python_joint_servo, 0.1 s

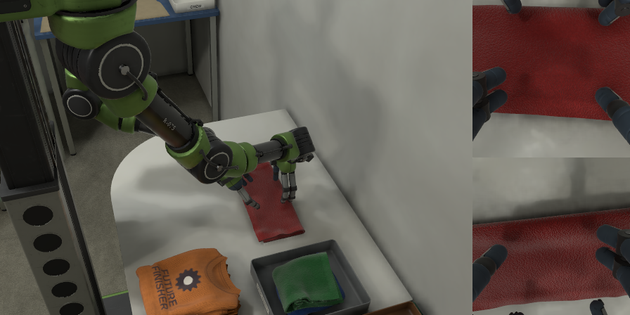R joints -23 25 49 41 -64 101, 544 44 50, -5 -1 -100, -3 -100 2, 84, tips 0 -51 146, 12 50 147, -12 50 147. L joints -26 -15 91 35 -39 79, 446 49 52, 58 5 -82, -3 -100 -9, 83, tips 0 51 146, 12 -49 147, -12 -49 147. Torso joints 768. Base. Camera 62 -1002 1152, 23 72 -65, 95 -30 0
right.servo_j([-0.396, 0.437, 0.853, 0.712, -1.121, 1.755])
right.gripper.move(0.084)
right.move_thumb(0.000, -0.051, 0.146)
right.move_index(0.012, 0.050, 0.147)
right.move_middle(-0.012, 0.050, 0.147)
left.servo_j([-0.446, -0.259, 1.595, 0.609, -0.679, 1.378])
left.gripper.move(0.083)
left.move_thumb(0.000, 0.051, 0.146)
left.move_index(0.012, -0.049, 0.147)
left.move_middle(-0.012, -0.049, 0.147)
torso.move(0.768)
base.move(0.000, 0.000, 0.000)

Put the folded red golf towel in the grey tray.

right.servo_j([-0.396, 0.453, 0.805, 0.722, -1.098, 1.732])
left.servo_j([-0.443, -0.251, 1.568, 0.624, -0.666, 1.359])
left.gripper.move(0.084)
left.move_index(0.012, -0.050, 0.147)
